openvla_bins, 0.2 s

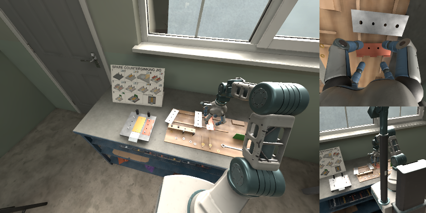R 356 86 817, 0 67 74, 81 -44 39, 74, tips 0 -47 158, 47 0 158, 0 47 158, -47 0 158. Base. Camera 728, 0 -67 -74

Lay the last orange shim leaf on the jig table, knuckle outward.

128 136 137 128 128 128 118 128 128 128 128 128 128 128 128 128 128 128 128 128 128 128
